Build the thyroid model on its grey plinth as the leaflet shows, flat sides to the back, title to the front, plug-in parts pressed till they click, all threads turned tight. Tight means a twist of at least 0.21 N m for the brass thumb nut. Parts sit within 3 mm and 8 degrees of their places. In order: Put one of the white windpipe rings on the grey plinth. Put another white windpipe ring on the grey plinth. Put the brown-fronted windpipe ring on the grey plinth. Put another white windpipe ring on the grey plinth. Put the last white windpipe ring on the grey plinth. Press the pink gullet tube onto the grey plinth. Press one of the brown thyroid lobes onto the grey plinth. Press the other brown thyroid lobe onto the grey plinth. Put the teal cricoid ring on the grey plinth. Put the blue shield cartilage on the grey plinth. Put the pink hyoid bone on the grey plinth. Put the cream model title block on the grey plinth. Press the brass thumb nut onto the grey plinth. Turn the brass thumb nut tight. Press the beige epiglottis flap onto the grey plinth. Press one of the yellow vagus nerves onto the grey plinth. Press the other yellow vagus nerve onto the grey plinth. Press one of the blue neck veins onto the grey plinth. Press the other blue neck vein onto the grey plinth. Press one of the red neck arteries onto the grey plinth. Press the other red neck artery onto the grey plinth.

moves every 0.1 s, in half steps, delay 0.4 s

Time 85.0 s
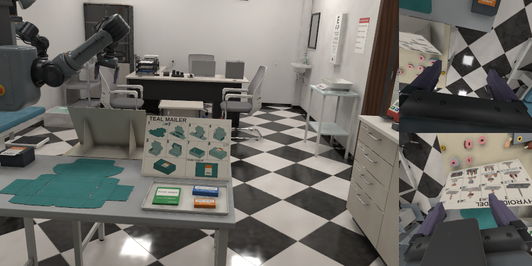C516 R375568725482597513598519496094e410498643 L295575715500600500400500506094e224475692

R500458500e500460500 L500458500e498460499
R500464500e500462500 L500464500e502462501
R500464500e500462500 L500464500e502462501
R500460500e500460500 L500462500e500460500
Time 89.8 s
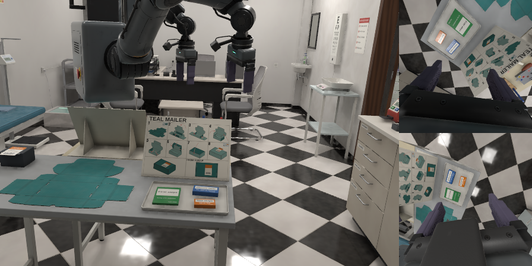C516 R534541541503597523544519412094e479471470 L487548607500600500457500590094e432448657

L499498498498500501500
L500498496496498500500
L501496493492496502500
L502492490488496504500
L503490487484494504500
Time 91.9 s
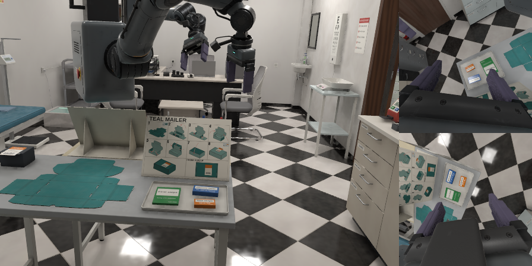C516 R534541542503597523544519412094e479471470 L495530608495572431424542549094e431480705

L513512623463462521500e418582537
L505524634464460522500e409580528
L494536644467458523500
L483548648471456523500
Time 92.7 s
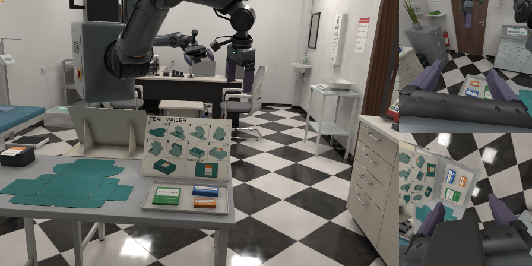C516 R534541541503597523544519412094e479471470 L504531658531524408406520473094e399517726

L412588645481448534500
L398586639484448535500e401480458
L381584634487448536500e411462453
L373582631490446538500e423450454
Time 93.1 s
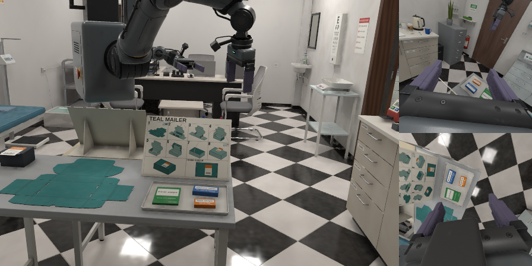C516 R534541542503597523544519412094e479471470 L494546692558516420420493440094e374524724

L369574622492444538500e436446454
L370564615496444536500e452440457
L373558609501446533500e469440464
L377552602505448531500e480442470
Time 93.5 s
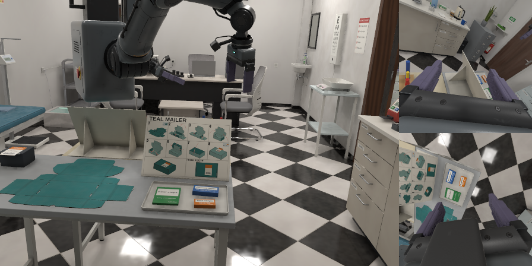C516 R534541541503597523544519412094e479471470 L471565724580527447456467417094e352520715

L380542596506450530500e490448476
L386532589508452529500e499448480
L391522582511454526500e505450484
L395510575513458522500e509452487
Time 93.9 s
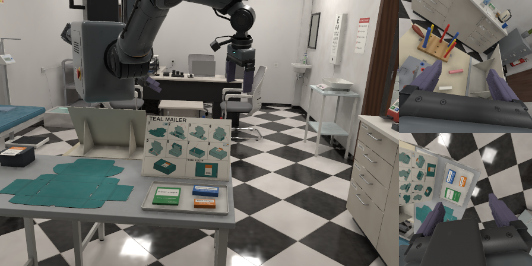C516 R534541541503597523544519412094e479471470 L443580750585549482504458409094e341507706

L403502569514464520500e511460490
L410494561513468518500e512464492
L417488553514470515500e514466493
L428484548513474513500e515470495
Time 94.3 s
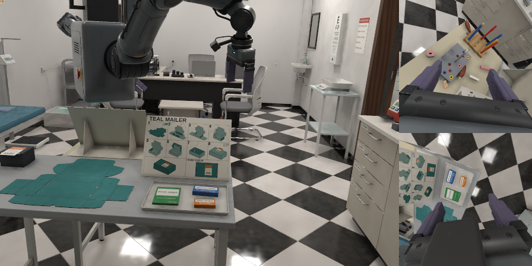C516 R534541542503597523544519412094e479471470 L417587771573566515546469417094e340495701

L438482540513478512500e513474495
L447480533512482510500e513476495
L455482527511486508500e512480496
L466484522509488504500e510486497
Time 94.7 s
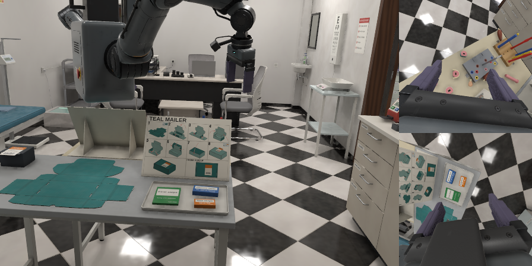C516 R534541542503597523544519412094e479471470 L396586785557572540569485429094e343487699

L476488514506492504500e508490498
L485492510504496503500e506492499
L494496505e503496501
L498498501500498500500e500498500
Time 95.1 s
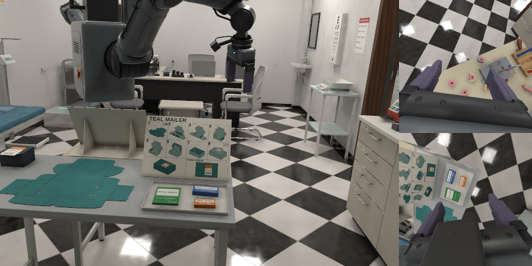C516 R534541542503597523544519412094e479471470 L384582793545572554579497439094e346482698

Le499500498
hold
hold
L501524502
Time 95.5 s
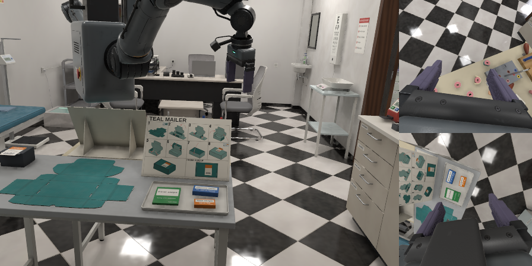C516 R534541542503597523544519412094e479471470 L381580795541571558581500442094e347480698

L501550502
L500580500
L498602501501502502489
L500618500
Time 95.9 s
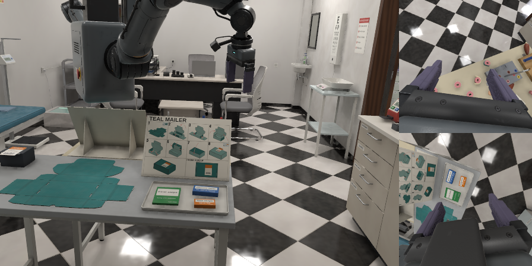C516 R534541542503597523544519412094e479471470 L380580795541571558582500443094e347480698

L500624500500502500468
L500630500500504500500
L500628500500502500475
L500624500501502502500
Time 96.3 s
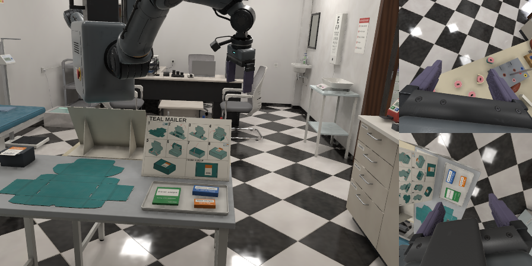C516 R534541542503597523544519412094e479471470 L380597796541571557581500442094e347491705

L498618501
L497602499
L499582498502500499500
L498560501
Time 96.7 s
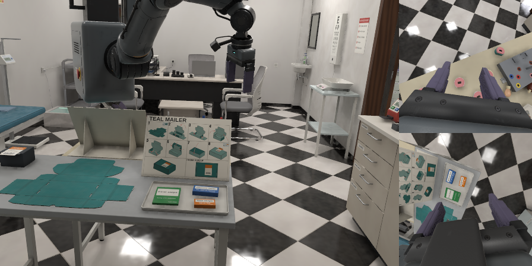C516 R534541542503597523544519412094e479471470 L380625796542571556580500440058e352513715

L498540501500500500500
L498518501
hold
hold
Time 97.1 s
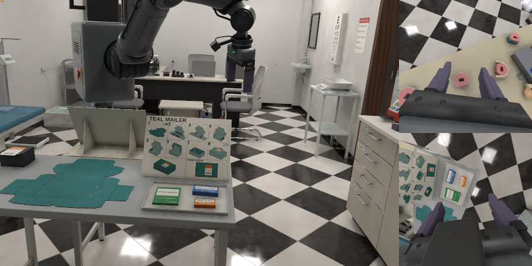C516 R534541541503597523544519412094e479471470 L380648796543571556579500439058e359535718

hold
L500500500
L500508500
L500522500
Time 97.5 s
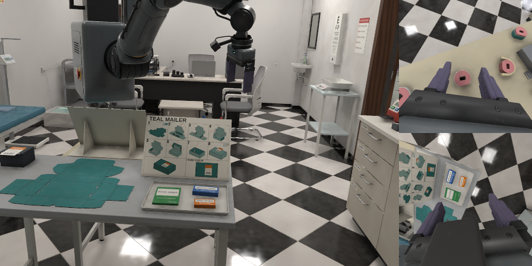C516 R534541542503597523544519412094e479471470 L380653796543571556579500439058e361541717

L499536498
L501542497500498500500
L499538498
L500528500
L500518500500500500460
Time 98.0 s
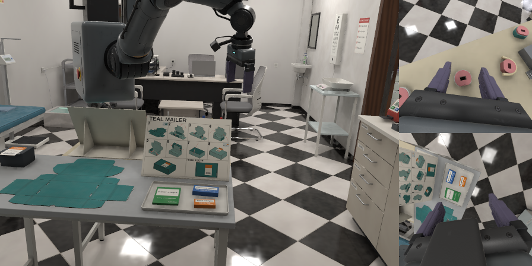C516 R534541542503597523544519412094e479471470 L380655796543571556579500439058e362543717

L500508500500500500460
L500500500500500500460
L500500500500500500460
L502500499500500500460
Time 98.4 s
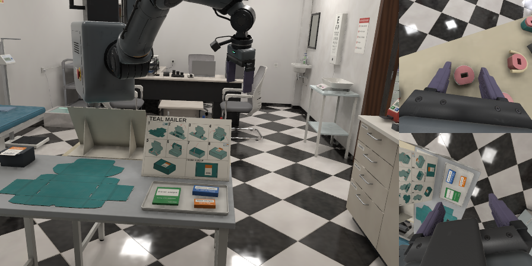C516 R534541541503597523544519412094e479471470 L380663796543571556580500440058e364553715

L502500499500500500490
L500490500500500500490
L499470503500500500490
L504442503500498500500
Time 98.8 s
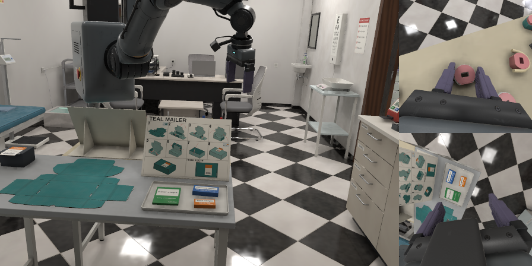C516 R534541542503597523544519412094e479471470 L380664796543571556580500440043e365554714

L514420497500496500500
L538412490500494500500
L566418480498494501500
L589426473498494501500
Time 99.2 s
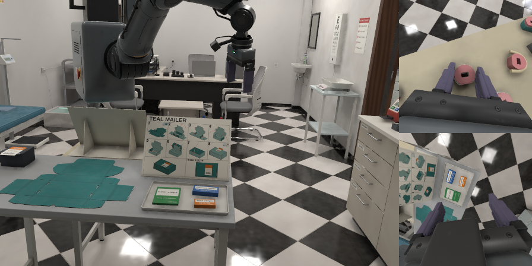C516 R534541541503597523544519412094e479471470 L380661796542571556580500440043e364550716

L600434472500492500500
L604440470499492498500
L605444469497492499500
L604446470498490501500
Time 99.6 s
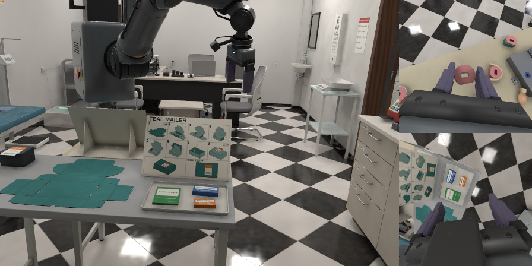C516 R534541542503597523544519412094e479471471 L388643793539571558582501443043e357527718

L605450469500490500500
L605450469500490500500
L607452468500490500500
L605454469500492500500
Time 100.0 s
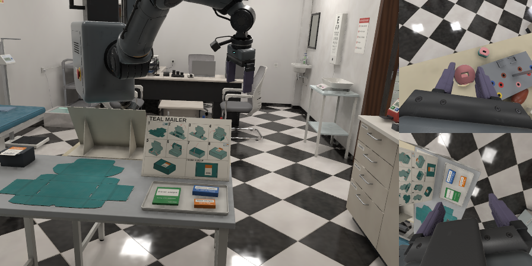C516 R534541541503597523544519412094e479471471 L411629786536571560586500449043e354517716

L602456471500494500500
L590464475502494499500
L576476477
L554494482500498500500
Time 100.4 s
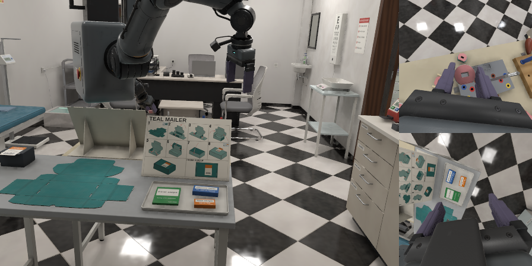C516 R534541542503597522544519412094e479471471 L434618779531571563590500456043e356519717

L527514491
L510518497
L500512500
hold
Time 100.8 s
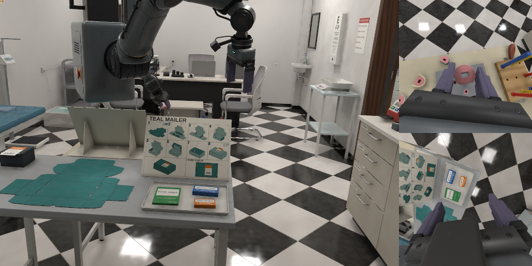C516 R534541542503597522544519412094e479471471 L452611774529571565591500459043e365527721

hold
L500500500
L500502500500498500500
L500504500500494500500
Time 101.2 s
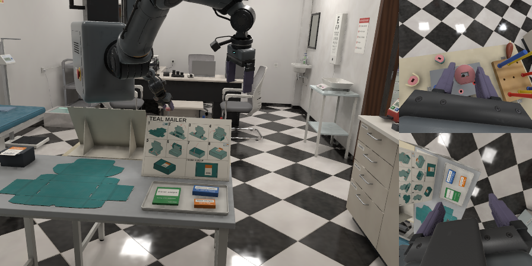C516 R534541541503597523544519412094e479471471 L458613772528571565592500460043e368530722

L500510500
L500516500500498500500
L497514499
L500506500
L500502500
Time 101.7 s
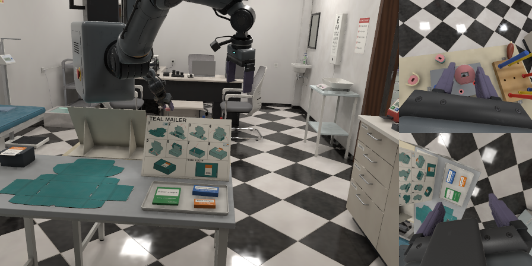C516 R534541542503597523544519412094e479471470 L458613772527571565592500462043e369531722

hold
hold
hold
L500518500e508500503
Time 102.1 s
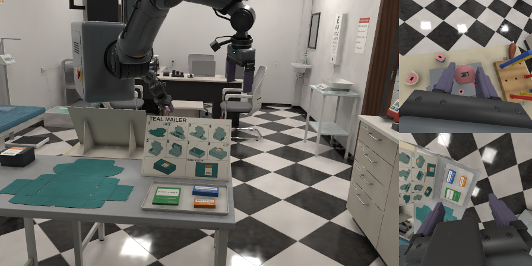C516 R534541542503597523544519412094e479471470 L458616772526571566593500462043e369532722

L500536500
L501544502
L497552499
L500564500
L500580500
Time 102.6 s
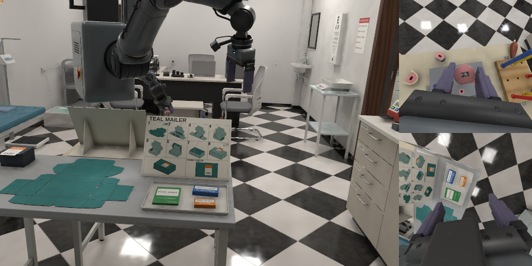C516 R534541542503597523544519412094e479471470 L458619772526571566593500463043e370532722

L500590500
L498594501
L498586501
L499572503500500500500
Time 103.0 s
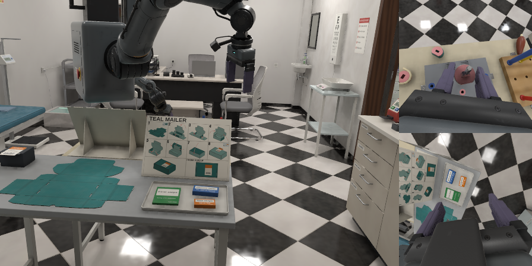C516 R534541542503597523544519412094e479471470 L458632772526571566593500463043e374537722

L498554501
L498536501
L498516501
L498504501
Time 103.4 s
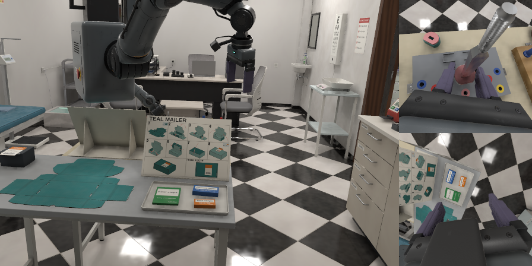C516 R534541541503597522544519412094e479471471 L458652772526571566593500463043e381548721

hold
hold
L498500501500500500510
L498500501500500500506
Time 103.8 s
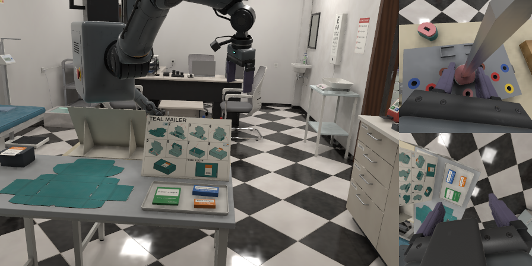C516 R534541541503597523544519412094e479471471 L458658772526571565593500462043e384553720

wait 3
L503500501
L501490493
L495472482
L481452471500502500500
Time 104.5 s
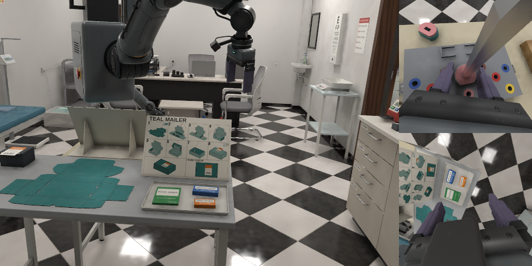C516 R534541542503597523544519412094e479471470 L457658773526571565593500462049e384553720

L465434462498506501500
L437438469498512501500
L403458486498516501500
L382482501498518501506
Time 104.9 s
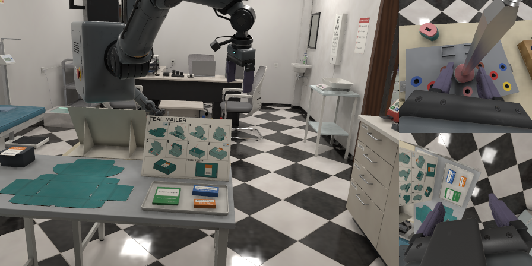C516 R534541541503597523544519412094e479471470 L457655771526571565593500462049e382551720

L379498514500522500500
L382508519500522500510
L381512522500522500500
L382514524500522500500
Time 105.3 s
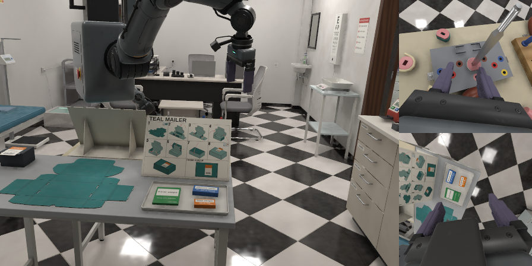C516 R534541542503597523544519412094e479471470 L443643765531572563589500455049e367536721

L386514524501518497500
L398518520501514497500
L416524515502512499500
L445528512
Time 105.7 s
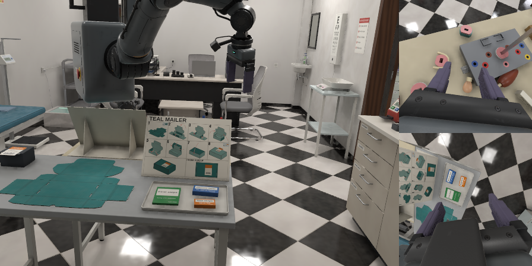C516 R534541541503597523544519412094e479471470 L417644768541572556581500441059e358525718

L474530506500502500500
L494524501
hold
L500502500
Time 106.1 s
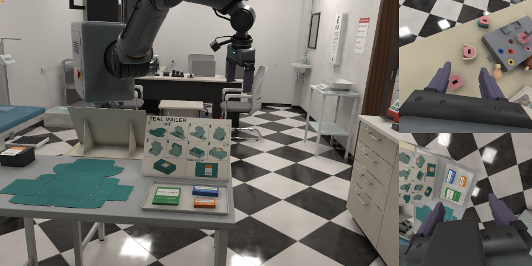C516 R534541542503597523544519412094e479471470 L394648773548571551573500432059e357526718

hold
hold
L500516500
L500532500
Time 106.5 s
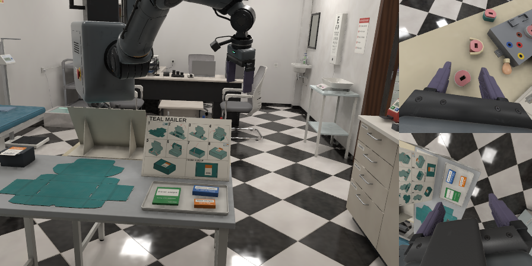C516 R534541541503597523544519412094e479471470 L391653774549571551572500431059e358531718

L502540499502500499500
L502542499502498499500
L499536498
L500524500500500500460
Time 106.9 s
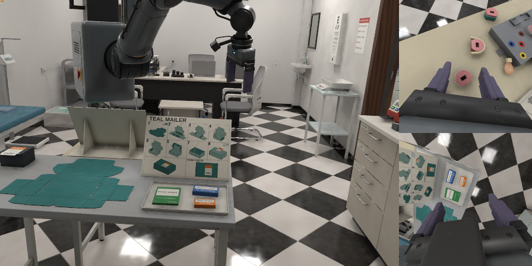C516 R534541542503597523544519412094e479471470 L391655774548571551572500431059e358533718

L501510502500500500460
L500502500500500500460
hold
L500500500500500500460
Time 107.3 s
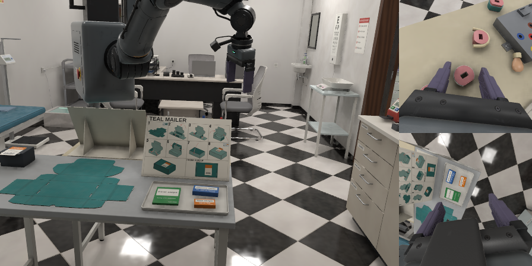C516 R534541541503597523544519412094e479471470 L391663774549571552573500432059e361542717

L500500500500500500490
L500496500500500500490
L500480500500500500490
L507460501
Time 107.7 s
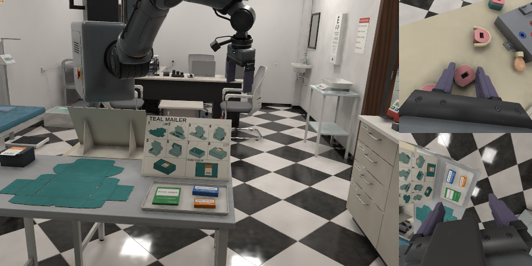C516 R534541542503597523544519412094e479471470 L391664774549571552573500431043e361543717

L530442501
L555432499
L576428500
L589428500
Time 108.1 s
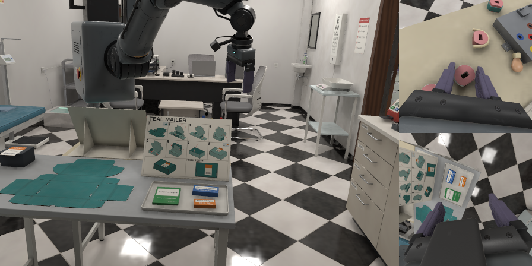C516 R534541541503597523544519412094e479471470 L391661774548571552573500432043e360541717

L595428497
L597428496e483464493
L597430498
L597430498
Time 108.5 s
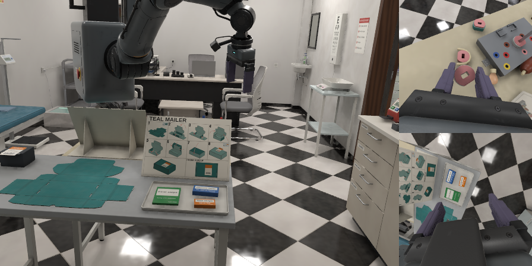C516 R534541542503597523544519412094e479471470 L404646774548570552573500432043e357527718

L597432496
L597432498
L596436499
L589442498500502500500
